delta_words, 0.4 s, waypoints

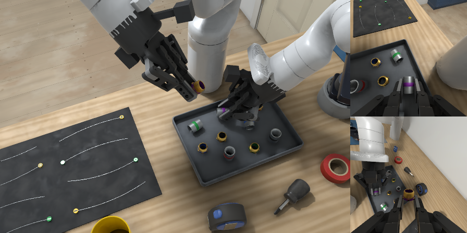R 10 443 338, 63 66 -39, -21 -34 -92, 21. L 113 627 407, -58 82 -1, -2 0 100, 22. Camera 664, -2 85 53, 100 2 0

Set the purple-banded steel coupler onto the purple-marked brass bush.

R right 0 close 21 L left 8 up 104 near 24 tipaway 20 ccw 9 tipright 9 close 22
